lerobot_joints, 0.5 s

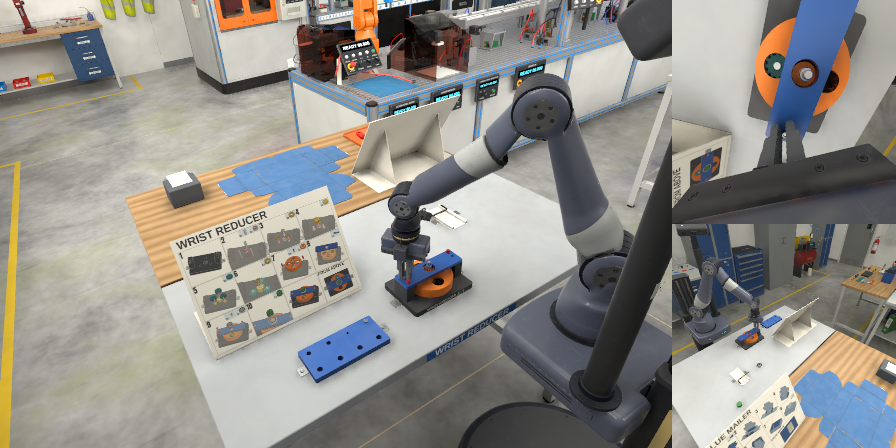R joints -39 34 94 -1 52 95, 393 267 83, 1 -1 -100, -83 -56 0, 9. Torso joints 526. Base. Camera -298 797 834, 74 -37 -56, -49 -87 -8
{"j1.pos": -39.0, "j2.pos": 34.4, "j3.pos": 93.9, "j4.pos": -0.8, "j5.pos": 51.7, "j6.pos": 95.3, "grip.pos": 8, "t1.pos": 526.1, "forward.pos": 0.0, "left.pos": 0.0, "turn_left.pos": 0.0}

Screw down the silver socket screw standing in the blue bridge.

{"j1.pos": -39.0, "j2.pos": 34.8, "j3.pos": 93.1, "j4.pos": -0.4, "j5.pos": 52.4, "j6.pos": 69.9, "grip.pos": 22, "t1.pos": 526.1, "forward.pos": 0.0, "left.pos": 0.1, "turn_left.pos": 0.0}
